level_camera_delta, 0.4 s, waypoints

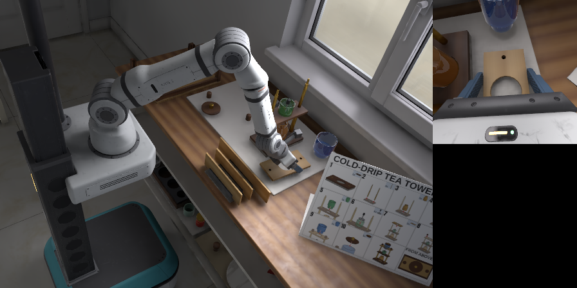R 410 1089 1002, 58 75 32, 48 0 -88, 87. Base. Camera 1884, 8 71 69, 99 -11 0

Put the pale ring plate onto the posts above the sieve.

R503345519500499500490 B500500500
